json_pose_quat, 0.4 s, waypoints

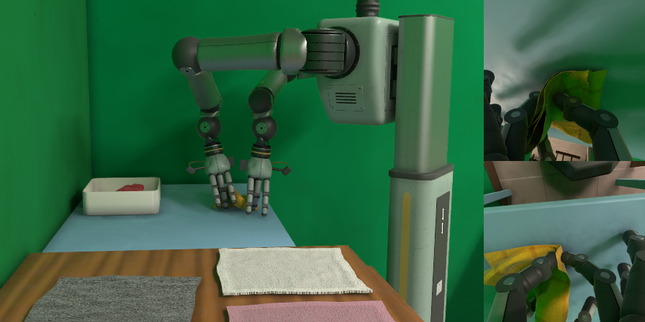R 354 102 20, 10 9 -99, -63 78 1, 0, tips 0 -16 145, 23 77 145, 0 2 146, -23 78 145. L 453 112 19, -27 2 -96, 61 -77 -19, 0, tips 0 -5 139, 23 -88 140, 0 -20 152, -23 -89 140. Base. Camera -614 1600 425, 55 -82 -15, -83 -56 0
{"right": {"position": [0.354, 0.102, 0.020], "rotation": [0.061, -0.334, 0.940, 0.025], "gripper": 0.000, "thumb": [0.000, -0.016, 0.145], "index": [0.023, 0.077, 0.145], "middle": [0.000, 0.002, 0.146], "ring": [-0.023, 0.078, 0.145]}, "left": {"position": [0.453, 0.112, 0.019], "rotation": [0.056, -0.933, -0.335, 0.123], "gripper": 0.000, "thumb": [0.000, -0.005, 0.139], "index": [0.023, -0.088, 0.140], "middle": [0.000, -0.020, 0.152], "ring": [-0.023, -0.089, 0.140]}, "base": [0.000, 0.000, 0.000]}

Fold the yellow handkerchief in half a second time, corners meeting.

{"right": {"position": [0.354, 0.101, 0.019], "rotation": [0.060, -0.334, 0.940, 0.026], "thumb": [0.000, 0.000, 0.138], "index": [0.023, 0.078, 0.145], "middle": [0.000, -0.020, 0.133]}, "left": {"position": [0.454, 0.112, 0.019], "gripper": 0.007, "thumb": [0.000, -0.010, 0.136], "index": [0.023, -0.101, 0.130], "middle": [0.000, -0.036, 0.154], "ring": [-0.023, -0.102, 0.130]}}
